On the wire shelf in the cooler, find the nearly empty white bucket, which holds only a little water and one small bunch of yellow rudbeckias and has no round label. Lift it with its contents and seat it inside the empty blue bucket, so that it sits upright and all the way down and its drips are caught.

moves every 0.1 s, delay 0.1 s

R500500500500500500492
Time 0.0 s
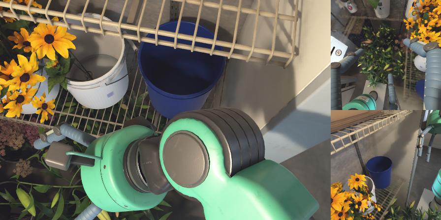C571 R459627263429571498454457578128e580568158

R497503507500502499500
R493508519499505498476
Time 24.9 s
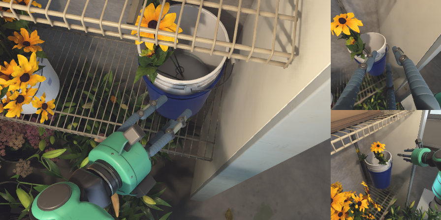C571 R504657303558542570576441472056e554567185

hold
hold
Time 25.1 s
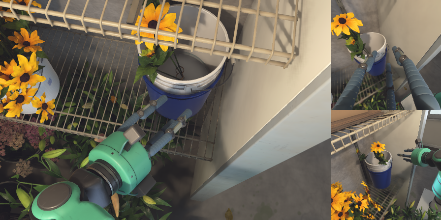C571 R504657303558542570576441472056e554567185

hold
hold
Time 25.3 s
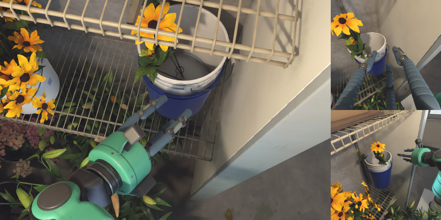C571 R504657303558542570576441472056e554567185

hold
hold
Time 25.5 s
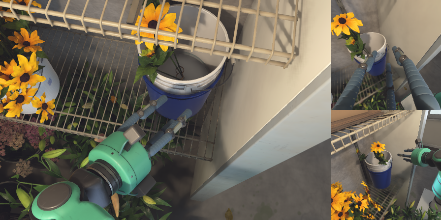C571 R504657303558542570576441472056e554567185

done
